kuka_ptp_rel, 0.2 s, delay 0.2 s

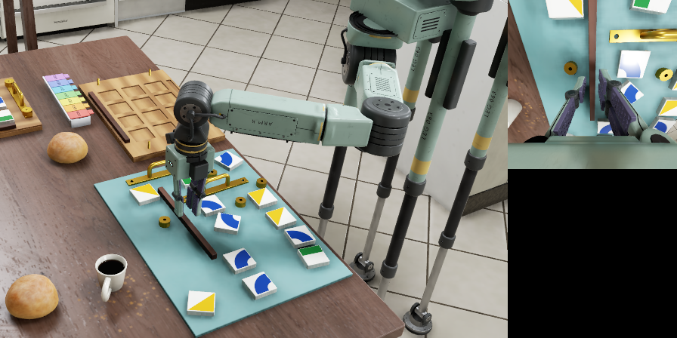R joints -56 98 88 95 82 91 53, 756 74 57, 0 0 -100, -100 4 0, 21. Torso joints 573. Base. Camera 1369 1023 986, -51 -63 -59, -82 57 11

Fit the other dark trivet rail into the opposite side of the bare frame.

PTP_REL {A1 -0.05, A2 -0.05, A3 0.04, A4 -0.02, A5 0.05, A6 -0.03, A7 0.07}
